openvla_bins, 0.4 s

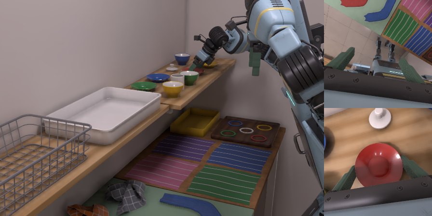R 147 -174 1918, -51 69 51, 45 -29 84, 105. L 291 -129 1289, 0 94 33, 12 -33 94, 110. Base. Camera 842, 0 -94 -33

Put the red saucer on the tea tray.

129 121 125 128 128 128 234 128 128 128 128 128 128 255 128 128 128
